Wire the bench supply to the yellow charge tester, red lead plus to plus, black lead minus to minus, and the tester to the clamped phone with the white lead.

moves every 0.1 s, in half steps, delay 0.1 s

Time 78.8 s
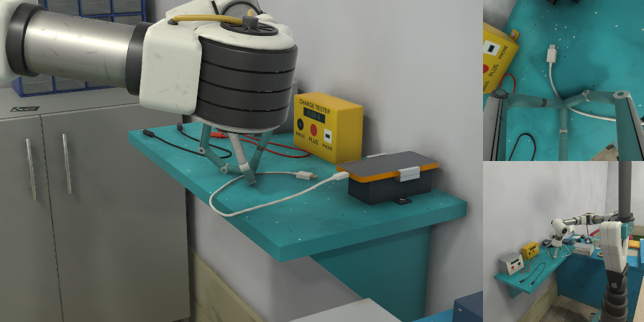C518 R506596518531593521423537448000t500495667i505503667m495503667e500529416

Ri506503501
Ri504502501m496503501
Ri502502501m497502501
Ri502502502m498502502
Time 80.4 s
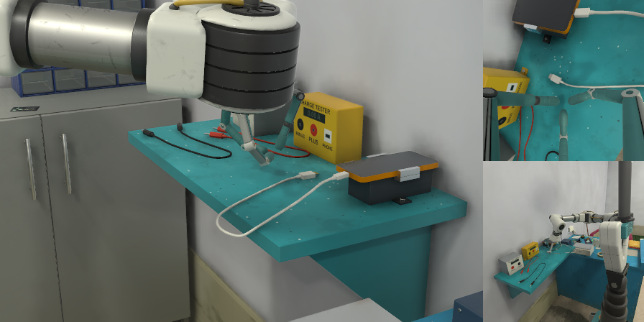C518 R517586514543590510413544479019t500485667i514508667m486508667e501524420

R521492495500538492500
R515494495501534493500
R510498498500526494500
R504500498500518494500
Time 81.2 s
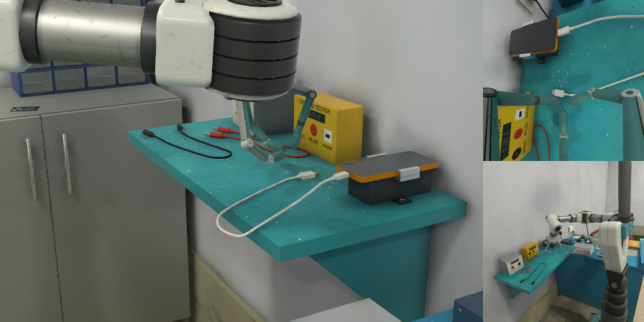C518 R522585512549587498413549504019t500485667i514508667m486508667e502523426

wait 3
R504502501500488500500
R509504503500476500500
R511508502500466500500
R513508501500460500500
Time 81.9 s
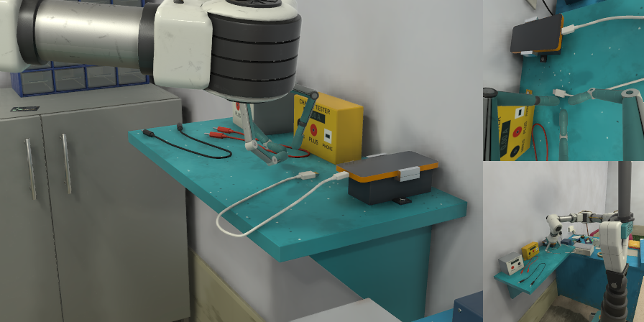C518 R524586513549587503413549495019t500485667i514508667m486508667e502524423

R513510501500458500500
R513512501500456500500
R513514501501456499500
R513518501501458499500
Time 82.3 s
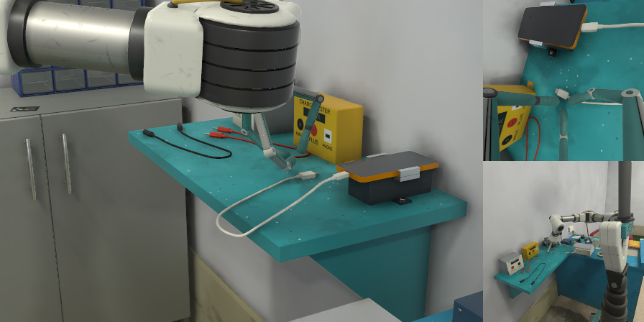C518 R526588513547587513416549476019t500485667i514508667m486508667e501524416

R513526501500468500500
R513530501500478500500
R507528501
R503522500
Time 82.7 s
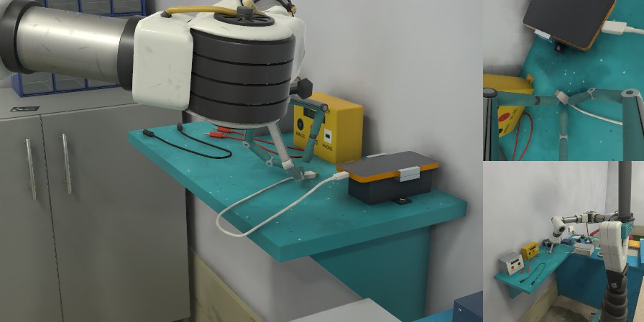C518 R528593514544587522422549461019t500485667i514508667m486508667e499527409

R499516501
R499510501t500502500i498499500m502499500
Rt500505500i496497500m504497500
R496502499i496498500m504498500
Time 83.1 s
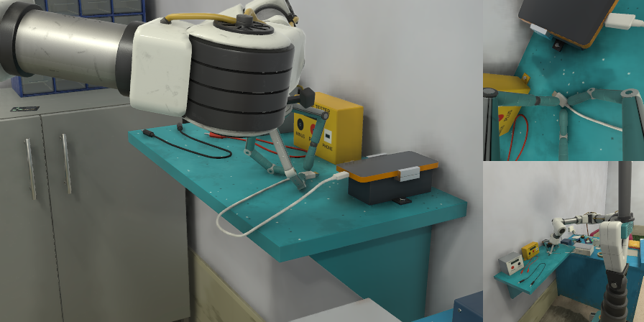C518 R528595514544587522422549461013t500488667i512506667m488506667e498528409

R496502499t500505500i496498500m504498500
R494502497t500505500i496498500m504498500
Ri496498501m500501501
Rt500505500i500501500
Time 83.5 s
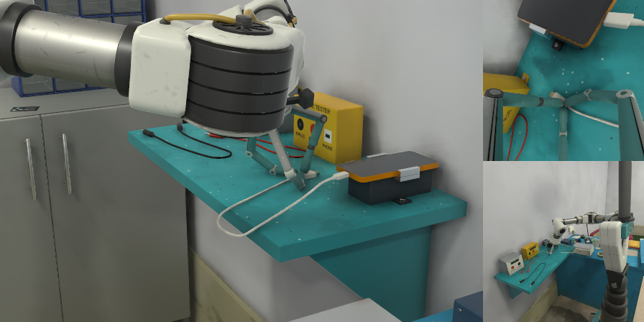C518 R528595514544587523422549461005t500492667i508504668m492505667e498528409

Rt500505500
R496504502t500500499i498499499m501499500
Rt500502498i494497497m505497497
Rt500505497i491495495m508495495
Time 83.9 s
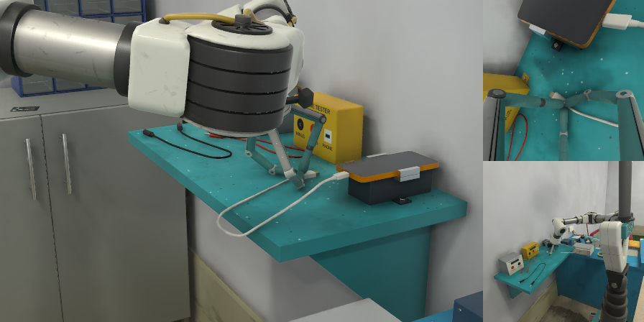C518 R528595514544587522422549461004t500494666i508504667m492505668e498528409

Rt500507496i489494494m509495494
R496500502
R499496501
R499492501t500504499
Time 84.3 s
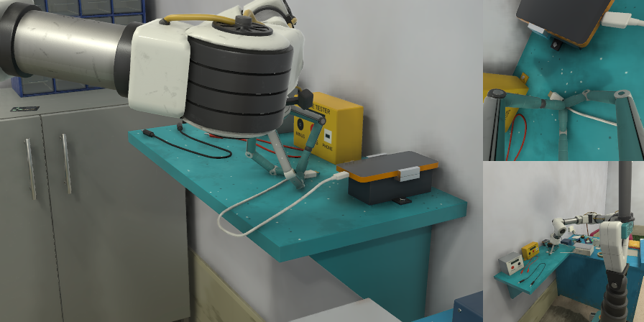C518 R528595513544587522422549461000t500497664i507503667m493504667e498528409

R499484501
R497476503
R496468502e501480496
R496466502m509495495
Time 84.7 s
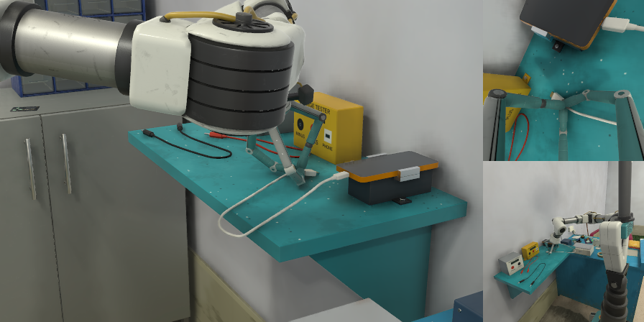C518 R528592514544587522422549461000t500497664i506503667m493504667e499527409

R497474500t500505498
R499484501
R499492501
hold
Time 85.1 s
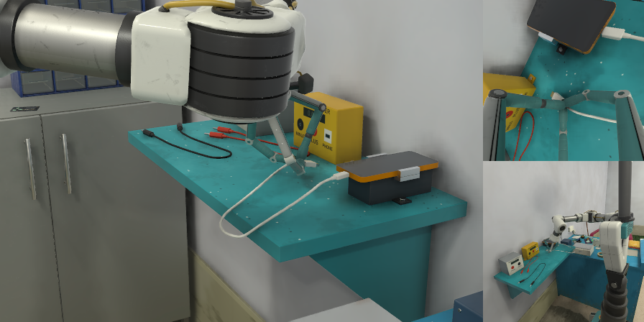C518 R528589514544587522422549461000t500497665i507503668m493503667e499524409

hold
R496494507500500497500i489495494
R494490516501502496500
R494484527504504493500
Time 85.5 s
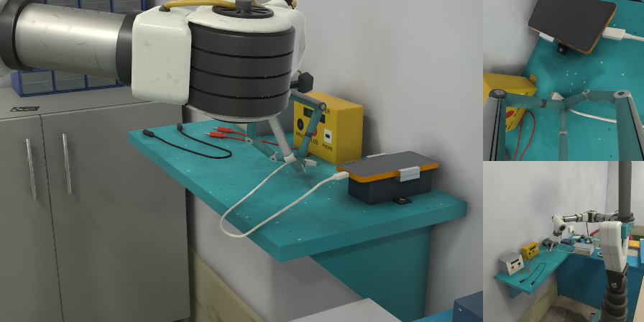C518 R528589514545587523423550461000t500497665i506503668m493503667e499524410

R494482533505506488500
R496482537507506487500
R499484537506506484500
R503488535506506484500
